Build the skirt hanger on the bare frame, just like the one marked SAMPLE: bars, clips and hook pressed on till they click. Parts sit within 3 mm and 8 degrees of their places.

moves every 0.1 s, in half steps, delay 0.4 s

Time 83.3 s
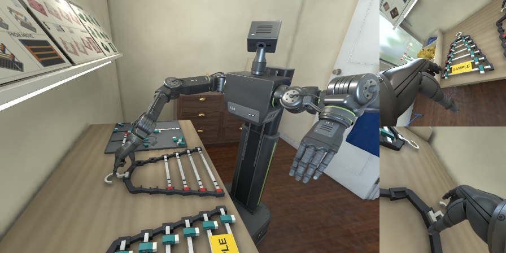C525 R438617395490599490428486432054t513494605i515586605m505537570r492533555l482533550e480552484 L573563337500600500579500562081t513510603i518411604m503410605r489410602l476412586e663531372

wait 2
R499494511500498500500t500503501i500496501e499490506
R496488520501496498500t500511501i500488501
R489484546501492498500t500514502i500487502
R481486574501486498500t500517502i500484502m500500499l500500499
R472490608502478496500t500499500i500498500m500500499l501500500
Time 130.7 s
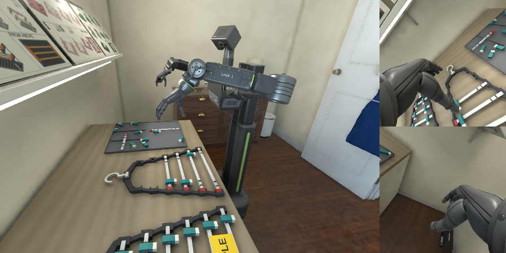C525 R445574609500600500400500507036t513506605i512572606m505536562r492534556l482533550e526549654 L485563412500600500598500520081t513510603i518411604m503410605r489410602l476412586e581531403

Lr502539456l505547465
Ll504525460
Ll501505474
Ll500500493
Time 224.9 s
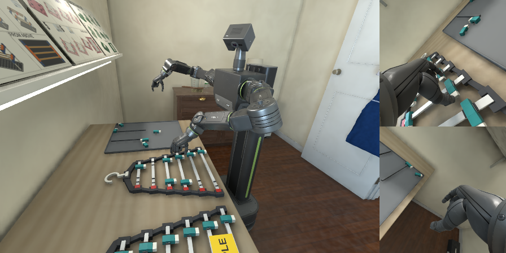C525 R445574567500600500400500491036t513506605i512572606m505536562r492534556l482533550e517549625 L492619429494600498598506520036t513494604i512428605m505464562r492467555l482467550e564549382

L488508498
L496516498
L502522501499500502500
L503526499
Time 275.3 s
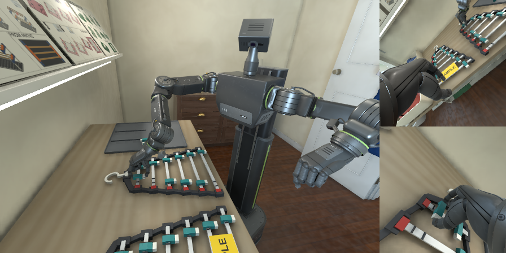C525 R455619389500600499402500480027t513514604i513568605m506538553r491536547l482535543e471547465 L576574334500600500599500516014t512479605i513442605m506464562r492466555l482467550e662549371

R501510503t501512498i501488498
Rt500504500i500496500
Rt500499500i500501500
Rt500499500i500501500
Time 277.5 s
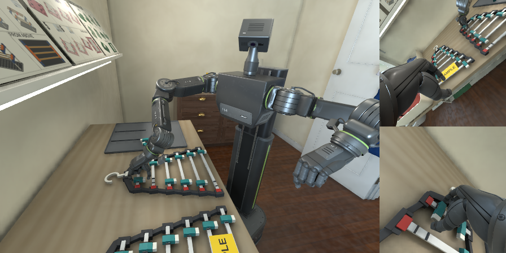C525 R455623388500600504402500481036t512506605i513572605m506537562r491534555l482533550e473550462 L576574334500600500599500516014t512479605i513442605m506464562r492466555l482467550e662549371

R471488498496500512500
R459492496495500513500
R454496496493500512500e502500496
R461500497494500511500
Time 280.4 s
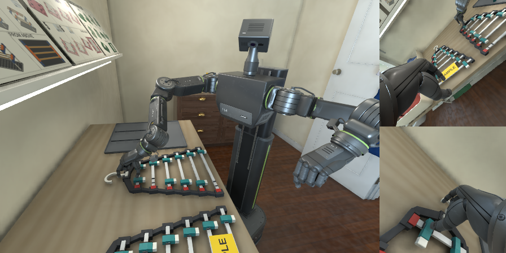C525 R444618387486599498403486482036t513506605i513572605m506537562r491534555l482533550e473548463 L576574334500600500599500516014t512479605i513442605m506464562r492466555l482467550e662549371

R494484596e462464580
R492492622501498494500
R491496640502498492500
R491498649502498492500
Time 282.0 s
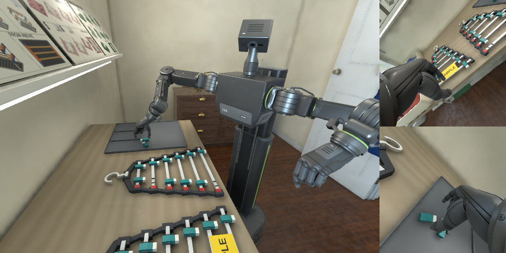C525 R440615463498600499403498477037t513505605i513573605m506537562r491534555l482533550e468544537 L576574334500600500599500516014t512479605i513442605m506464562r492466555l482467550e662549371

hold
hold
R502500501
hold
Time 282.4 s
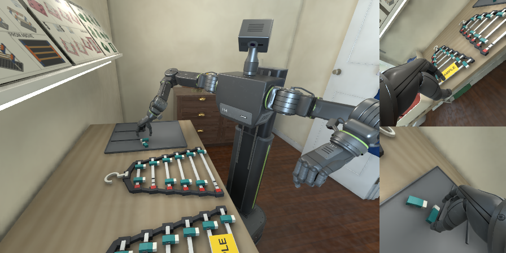C525 R440619473500600500403500476037t513505605i513573605m506537562r491534555l482533550e475547549 L576574334500600500599500516014t512479605i513442605m506464562r492466555l482467550e662549371

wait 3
R502500501
hold
hold
R500502500
R500508500
R500520500
R500530500
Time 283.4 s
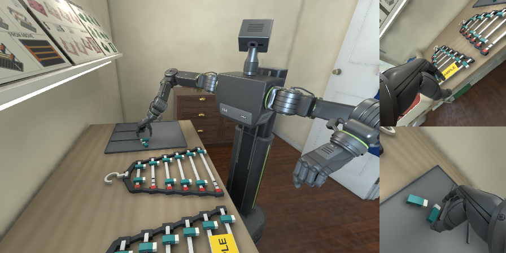C525 R440619473500600500403500476037t513505605i513573605m506537562r491534555l482533550e475548548 L576574334500600500599500516014t512479605i513442605m506464562r492466555l482467550e662549371

R502526501
R502516501t500502500i500498500
R502508501t500504500i500496500
R501504503i500496500
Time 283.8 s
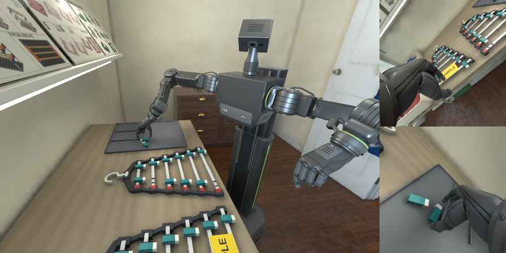C525 R440622472500600500403500476037t513505605i513573605m506537562r491534555l482533550e474548548 L576574334500600500599500516014t512479605i513442605m506464562r492466555l482467550e662549371

Rt500504500i500496500
Rt500503500i500495500
Rt500503500i500495500
Rt500499500i500498500
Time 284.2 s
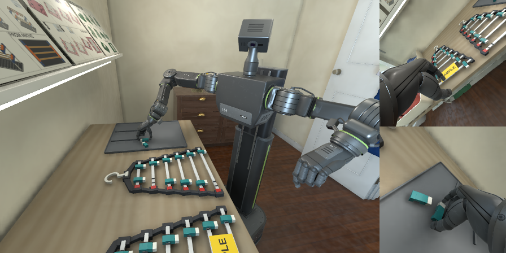C525 R440625472500600500403500476034t513507605i513571605m506537562r491534555l482533550e473549546 L576574334500600500599500516014t512479605i513442605m506464562r492466555l482467550e662549371

Rt500505499i500496499
Rt501511499i501490499m500500498r500500498l500501498
R502494501t501516498i502486498m500500497l501500498
R503484499r500500497
R506464497500496500500t501517497i502484497m500500497l501501498
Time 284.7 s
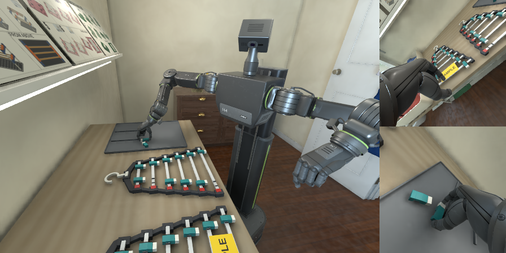C525 R440625473500600500403500476030t513509605i512567606m506537562r491534555l482533550e473549546 L576574334500600500599500516014t512479605i513442605m506464562r492466555l482467550e662549371

R514446491500490500500i501484497m500500497r500500498l501500498
R528444476500474500500t501516498r500500498
R546454461500458500500m500500497r500500498l500500498
R563472445500442500500
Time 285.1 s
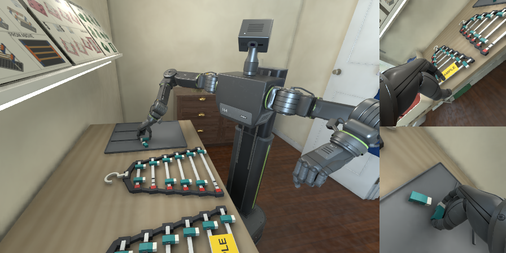C525 R440623472500600500403500476028t513511604i513566605m506537559r491534553l482533548e474549547 L576574334500600500599500516014t512479605i513442605m506464562r492466555l482467550e662549371

R575486436500430500500m500500498r500500498l500500498
R580496429500424500500
R584500427500420500500m500501498r500501498l500501499
R585500425500420500500
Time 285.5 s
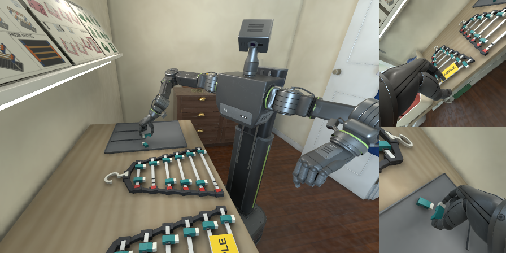C525 R445615467500600500409500459027t513511604i513566605m506537556r492534551l482533545e475547549 L576574334500600500599500516014t512479605i513442605m506464562r492466555l482467550e662549371

R587500426498420499500
R587500426498420499500
R587500426498420499500r500501499l500501499e467480426
R587500426500420500500e465472412
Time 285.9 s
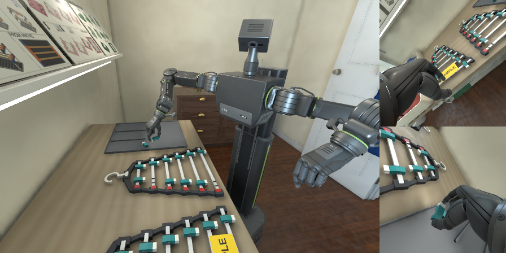C525 R459614455499600501436501423028t513511605i513566605m506537553r492534549l482534544e473547545 L576574334500600500599500516014t512479605i513442605m506464562r492466555l482467550e662549371

R587498426498422499500e468464402
R584500427498422499500e474474396
R584500427498420499500e479484389
R585500425500420500500e484490385
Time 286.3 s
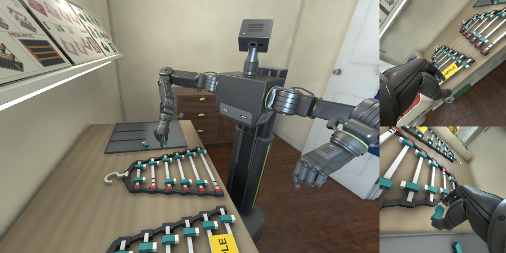C525 R474614441499600501480501402028t513511605i513566605m506538553r492535548l482535543e467545535 L576574334500600500599500516014t512479605i513442605m506464562r492466555l482467550e662549371

R585498425500420500500
R585500425498422499500
R585500425498422499500
R587500426498420499500
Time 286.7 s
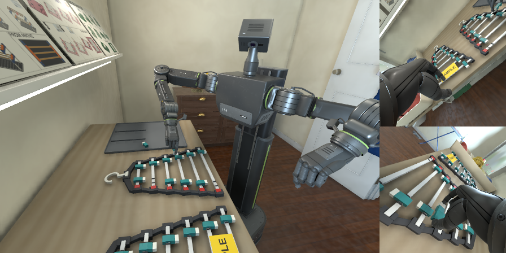C525 R489614428498600500529501404028t513511605i513566605m506538553r492536548l482535543e462540517 L576574334500600500599500516014t512479605i513442605m506464562r492466555l482467550e662549371

R586498428498420499500
R586498428498420499500e535548378
R586498428496422498500e548544376
R586498428496422498500e563538373
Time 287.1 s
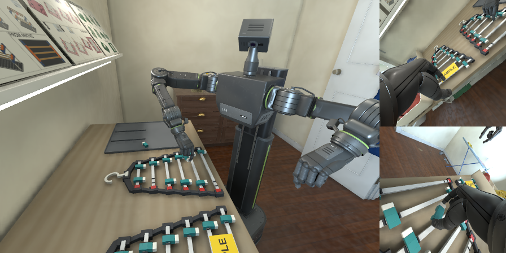C525 R504614414498600500570502429028t513511605i513566605m506538553r492536548l482535543e461541496 L576574334500600500599500516014t512479605i513442605m506464562r492466555l482467550e662549371

R585500429497422501500e576534373 Le498502499
R577502436497428501500e582526383
R567508445497438501500e584530402
R547516462498456499500e568534432
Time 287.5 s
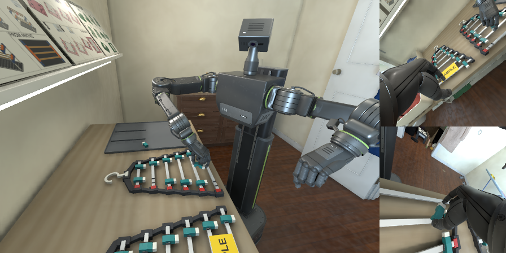C525 R519614400499600499595501470028t513511605i513566605m506538553r492536548l482535543e467550474 L576574334500600500599500516014t512479605i513442605m506464562r492466555l482467550e662548371

R530526477498472499500e550538456
R514526491e527536483
R505518498e514522491
hold
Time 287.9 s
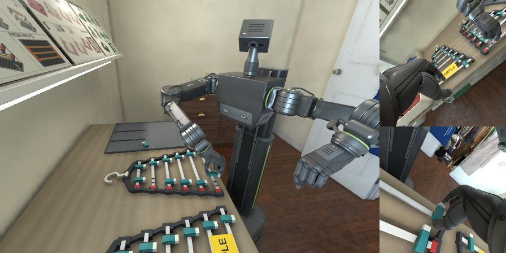C525 R532615389500600498599501513028t513511605i513566605m506538553r492536548l482535543e481555453 L577574334500600500599500516014t512479605i513442605m506464562r492466555l482467550e662549371

R501504503499500502500
hold
hold
R499498502
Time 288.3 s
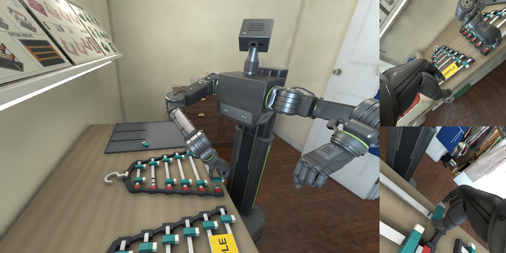C525 R535619386500600498598500521028t513511605i513566605m506538553r492536548l482535543e487561448 L576574334500600500599500516014t512479605i513442605m506464562r492466555l482467550e662549371

hold
hold
hold
hold
R500498504
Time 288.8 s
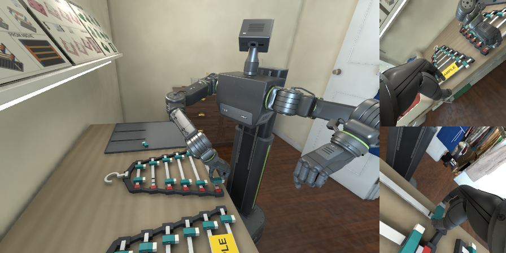C525 R535619386500600497598501521028t513511605i513566605m506538553r492536548l482535543e487561448 L577574334500600500599500516014t512479605i513442605m506464562r492466555l482467550e662549371

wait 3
R498504504
R498510504
R498514504
R498514504
R501512503
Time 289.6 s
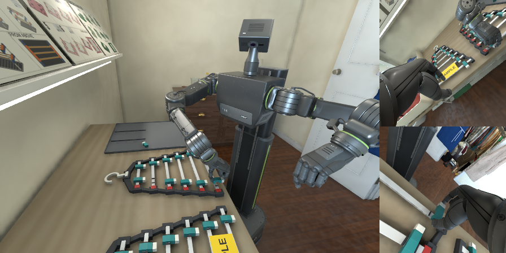C525 R535619386500600497598501521028t513511605i513566605m506538553r492536548l482535543e487561448 L576574334500600500599500516014t512479605i513442605m506464562r492466555l482467550e662549371

R501510503t500512498i501488498
R501506503t500504500i500496500
Rt500499500i500501500
Rt500499500i500501500
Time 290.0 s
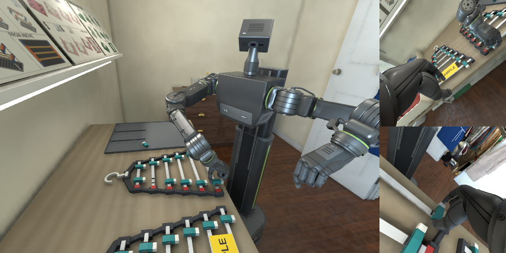C525 R534621387500600497598501521028t513511605i513566605m506538553r492536548l482535543e487562448 L576574334500600500599500516014t512479605i513442605m506464562r492466555l482467550e662549371

Rt500498500i500502500
Rt500498500i500502500
Rt500496500i500505500m500500501r500500501l500499501
Rt500497500m500499505r500499504
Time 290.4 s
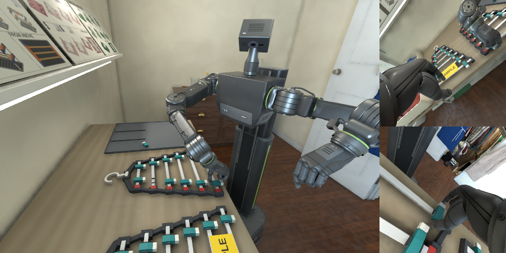C525 R534623387500600497598501521029t513510605i512567605m506538553r492536548l482535543e488563448 L576574334500600500599500516014t512479605i513442605m506464562r492466555l482467550e662549371

Rt500498500m500498506r500499503l500498504
Rm500499506r500498504l500499503
Rm500500505r500498503
Rl501500504
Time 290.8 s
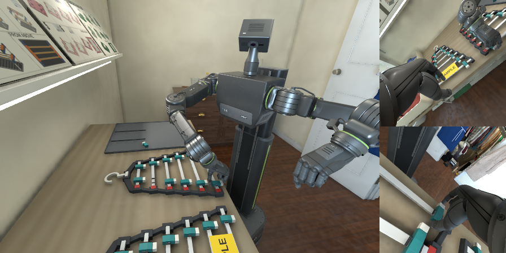C525 R534623387500600497598501521033t512508605i512569605m506538553r492536548l482535543e488563448 L576574334500600500599500516014t512479605i513442605m506464562r492466555l482467550e662549371

Rr500500502
Rr500501502
Rm499500501r500500501
Rr500500501
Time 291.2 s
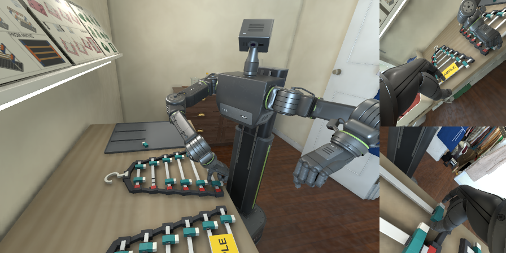C525 R534623387500600497598501521036t512506605i512572605m506536560r492533552l481533546e488563448 L576574334500600500599500516014t512479605i513442605m506464562r492466555l482467550e662549371

Rm500500501r500500501
R501492503501500498500
R501484503502500496500
R501478503502500492500
R503476504503500490500
R515482506505498487500
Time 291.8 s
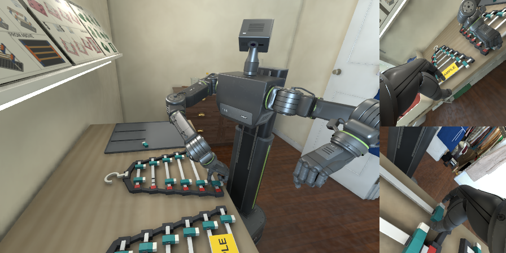C525 R534623387500600497598501521036t512506605i512573605m505537562r492533555l482533550e488563448 L576574334500600500599500516014t512479605i513442605m506464562r492466555l482467550e662549371

R528488508506498485500
R532494508506500485500
R526500507504500488500
R515508506502500492500
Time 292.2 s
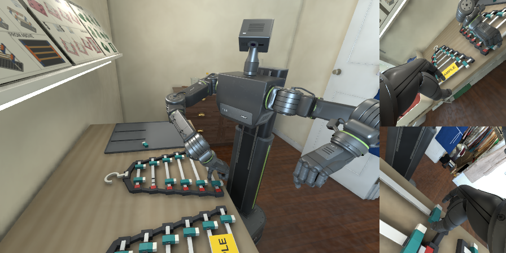C525 R535620387504600499598497521036t512506605i512573605m506537563r492533555l482533550e487563448 L576574334500600500599500516014t512479605i513442605m506464562r492466555l482467550e662549371

R507516504
R503520504
R501526503t500501500
R501528503t500502500
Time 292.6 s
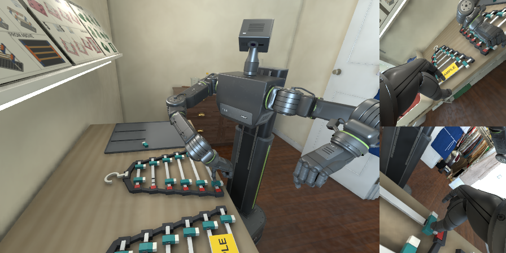C525 R540619388512599502597488521036t512506605i512573605m506537563r492533555l482533550e489566448 L577574334500600500599500516014t512479605i513442605m506464562r492466555l482467550e662549371

hold
R498526504502500496500t500503501
R498526504
Rt500503501
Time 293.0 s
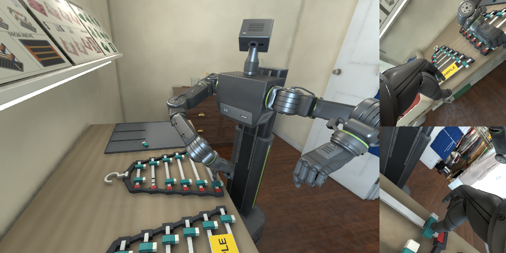C525 R541620388513599502597487521037t512505604i512573605m506537563r492533555l482533550e489567447 L577574334500600500599500516014t512479605i513442605m506464562r492466555l482467550e662549371

Re505512498
R500516504t500503502
R500506504
R501498503
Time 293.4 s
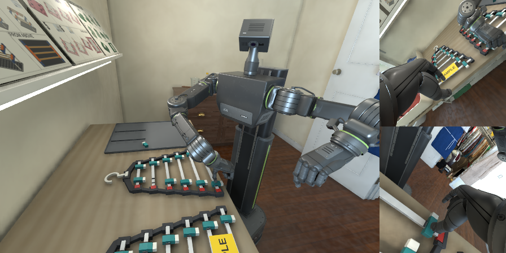C525 R540620388511599502597489521037t512505604i512573605m506537563r492533555l482533550e489566447 L577574334500600500599500516014t512479605i513442605m506464562r492466555l482467550e662549371

R501490503t501503501
R500490504t501503500
hold
Rt500499499
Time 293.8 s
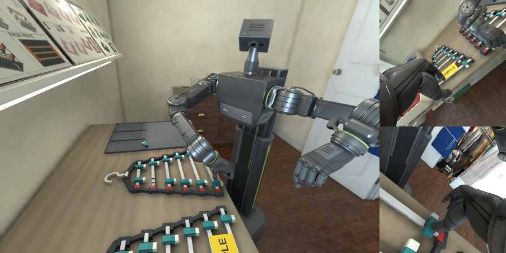C525 R540620388510599502597489521036t512506605i512573605m506537563r492533555l482533550e489565447 L577574334500600500599500516014t512479605i513442605m506464562r492466555l482467550e662549371

hold
Rt499498499
R499498502t499497500i500501500
R497492505500502500500
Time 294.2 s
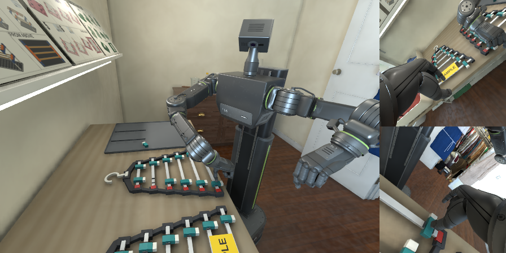C525 R540619388513599503597487521033t513509605i512573605m506537563r492533555l482533550e489565447 L576574334500600500599500516014t512479605i513442605m506464562r492466555l482467550e662549371

R490486511500504500500
R471482525499510502500e464472526
R448480543499518502500e441460548
R419486563501526503500
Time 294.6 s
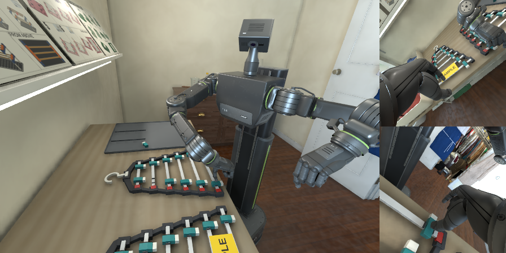C525 R540618388514599503597486521035t513507604i512573605m506537563r492533555l482533550e489566447 L576574334500600500599500516014t512479605i513442605m506464562r492466555l482467550e662549371

R396492581501534503500
R383498592500538504500
R377498596500540504500
R376498597502542505500
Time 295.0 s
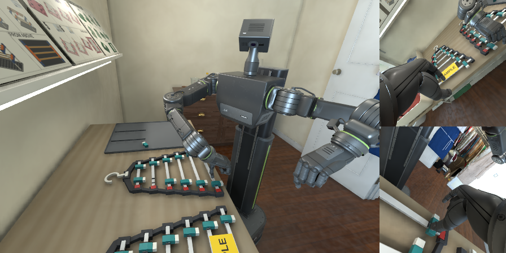C525 R536616391513599501598487516038t512505605i512573605m506537563r492533555l482533550e483562452 L577574334500600500599500516014t512479605i513442605m506464562r492466555l482467550e662549371

R376498597502542505500e456482642
R374500596503542506500e470478642
R373500598504542505500e484484634
R373502598504542505500e495488633
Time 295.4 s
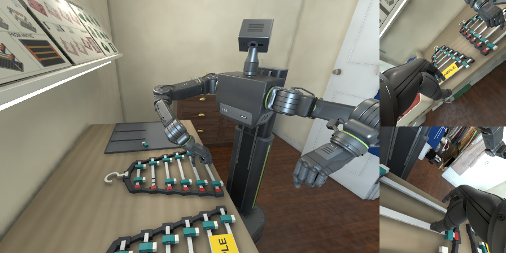C525 R516615406511599498599489494038t512505605i512573605m506537563r492533555l482533550e468559474 L576574334500600500599500516014t512479605i513442605m506464562r492466555l482467550e662549371

R373500598503542504500e504486624
R374500596503542506500
R374500596503542506500
R373500596504542505500
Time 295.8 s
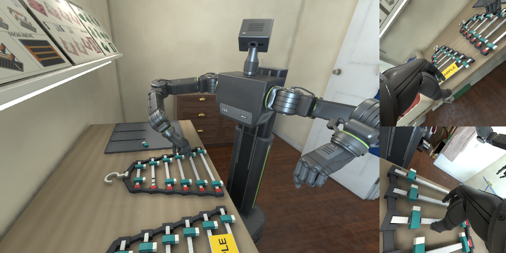C525 R494615422507600497594493468038t512505605i512573605m506537563r492533555l482533550e461556500 L577574334500600500599500516014t512479605i513442605m506464562r492466555l482467550e662549371

R375500595504542505500
R385500589504538505500e520490560
R398504577504534505500e517490545
R423512559504526502500e511496526
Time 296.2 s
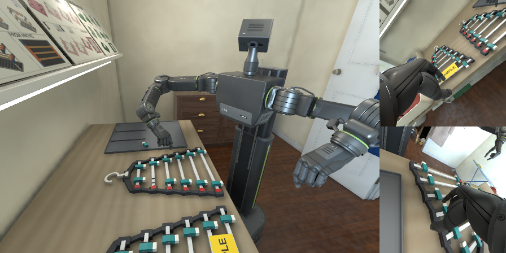C525 R471615439504600497583495445038t512505605i512573605m506537563r492533555l482533550e463554521 L576574334500600500599500516014t512479605i513442605m506464562r492466555l482467550e662549371

R447522540504518502500
R472522524
R488518510
hold
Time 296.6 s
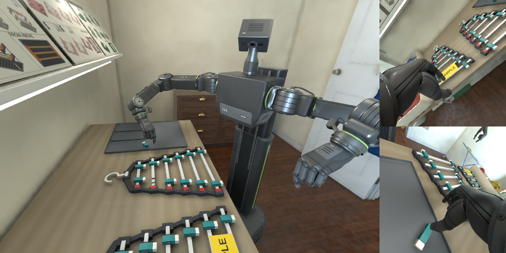C525 R451615455501600499567498426038t512505605i512573605m506537563r492533555l482533550e467553533 L576574334500600500599500516014t512479605i513442605m506464562r492466555l482467550e662549371

R502504501
hold
hold
hold
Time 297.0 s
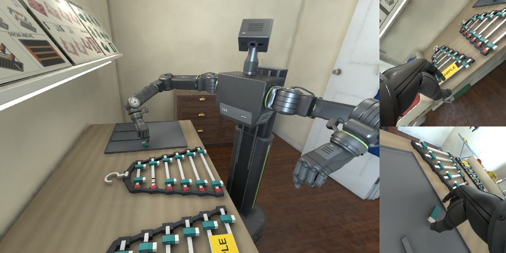C525 R443619461501600500561500421038t512505605i512573605m506537563r492533555l482533550e467553535 L576574334500600500599500516014t512479605i513442605m506464562r492466555l482467550e662549371

hold
hold
R500498500
hold
hold
R502500501
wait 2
R502502501499502502500
